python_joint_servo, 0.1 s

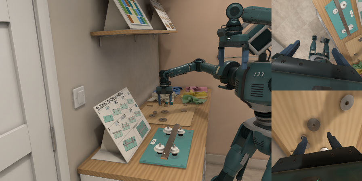R joints 65 102 -71 104 -86 82 -46, 311 -541 89, 1 1 -100, -75 66 0, 68. L joints 156 25 -123 83 -35 102 -135, 389 148 434, 0 0 -100, 0 -100 0, 110. Torso joints 382. Base. Camera 1125 869 570, -38 -90 -23, -92 40 -5
right.servo_j([1.127, 1.783, -1.244, 1.814, -1.496, 1.431, -0.807])
right.gripper.move(0.068)
left.servo_j([2.721, 0.444, -2.151, 1.448, -0.604, 1.775, -2.348])
left.gripper.move(0.110)
torso.move(0.382)
base.move(0.000, 0.000, 0.000)

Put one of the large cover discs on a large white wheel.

right.servo_j([1.152, 1.813, -1.283, 1.770, -1.488, 1.421, -0.881])
